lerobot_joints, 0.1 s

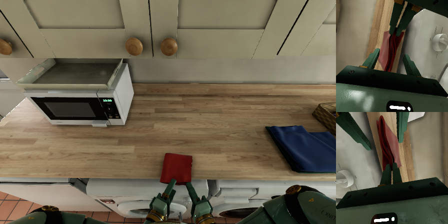R joints 34 25 -127 90 -26 -106 75, 288 -91 930, 93 30 -21, 22 0 98, 6. L joints 23 19 -107 84 -48 -76 55, 285 -21 926, 85 -47 -24, -28 0 -96, 66. Torso joints 544. Base. Head 0 46. Camera 99 0 1583, 70 0 -72, 0 -100 0
{"right_j1.pos": 34.4, "right_j2.pos": 24.5, "right_j3.pos": -127.1, "right_j4.pos": 90.2, "right_j5.pos": -26.1, "right_j6.pos": -106.1, "right_j7.pos": 75.1, "right_grip.pos": 6, "left_j1.pos": 22.6, "left_j2.pos": 18.7, "left_j3.pos": -106.6, "left_j4.pos": 84.0, "left_j5.pos": -48.2, "left_j6.pos": -76.1, "left_j7.pos": 54.7, "left_grip.pos": 60, "t1.pos": 543.8, "forward.pos": 0.0, "left.pos": 0.0, "turn_left.pos": 0.0, "pan.pos": 0.1, "tilt.pos": 45.8}

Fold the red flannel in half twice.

{"right_j1.pos": 34.4, "right_j2.pos": 24.5, "right_j3.pos": -127.1, "right_j4.pos": 90.2, "right_j5.pos": -26.2, "right_j6.pos": -106.1, "right_j7.pos": 75.1, "right_grip.pos": 6, "left_j1.pos": 23.3, "left_j2.pos": 15.9, "left_j3.pos": -105.9, "left_j4.pos": 80.4, "left_j5.pos": -48.1, "left_j6.pos": -74.6, "left_j7.pos": 54.8, "left_grip.pos": 60, "t1.pos": 543.9, "forward.pos": 0.1, "left.pos": 0.0, "turn_left.pos": 0.0, "pan.pos": 0.1, "tilt.pos": 45.8}
